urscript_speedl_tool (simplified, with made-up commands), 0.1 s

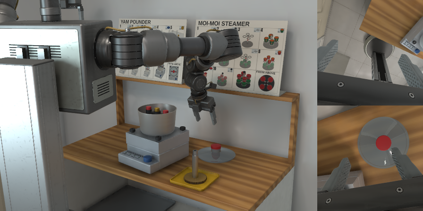R 196 530 1627, 25 92 30, 76 0 -65, 75. L -414 113 1836, 0 100 0, 92 0 -39, 110. Camera 703, -1 27 96, 100 3 0

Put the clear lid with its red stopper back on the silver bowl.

right: speedl(in_tool([-0.010, 0.081, 0.219, -0.55, 0.28, 1.04]), a=5)
right: rq_move(81)
left: speedl(in_tool([0.000, 0.000, 0.000, 0.00, 0.00, 0.00]), a=5)
left: rq_move(0)
